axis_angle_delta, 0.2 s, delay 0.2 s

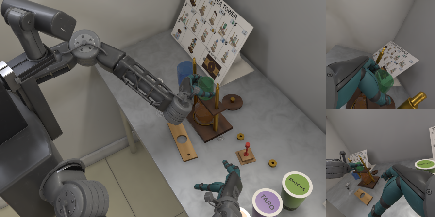R 391 -351 1003, 7 82 -57, 100 -9 0, 96, tips 15 -12 123, 21 106 124, 4 106 125, -13 107 122. L 644 -88 999, 82 -21 -53, -25 -97 -1, 72, tips 15 -3 124, 21 -90 125, 4 -90 125, -12 -90 121. Base. Camera -23 -696 2010, 38 50 -78, 73 -68 -8

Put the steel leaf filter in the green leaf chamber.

right position: 0.0 0.0 0.0
left position: -0.9 0.3 0.6; gripper: 7.2; thumb: 0.0 -0.1 0.0; index: 0.0 -0.1 0.0; middle: 0.0 0.0 0.0; ring: -0.1 -0.1 0.0
base: 0.0 0.0 0.0
